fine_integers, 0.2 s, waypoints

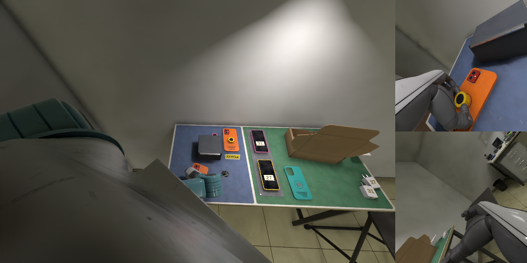R 202 -508 104, 81 57 11, 58 -81 -11, 96, tips 15 -12 123, 21 106 124, 4 106 125. L 261 234 16, 0 0 -100, -3 -100 0, 16, tips 17 -25 107, 17 -67 108, 6 -45 63. Base. Head 42 52. Camera 79 50 730, 46 41 -79, 67 -74 0
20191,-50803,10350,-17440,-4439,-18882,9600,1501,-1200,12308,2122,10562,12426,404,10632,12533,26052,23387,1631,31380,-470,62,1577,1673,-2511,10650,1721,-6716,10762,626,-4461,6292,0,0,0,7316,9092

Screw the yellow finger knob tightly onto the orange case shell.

20208,-50783,10360,-17445,-4443,-18880,9600,1500,-1198,12308,2123,10560,12426,403,10630,12534,26050,23386,1331,30961,-5102,53,90,1705,-3119,10437,1839,-5863,10534,628,-4468,6289,4,-7,-1,7312,9092
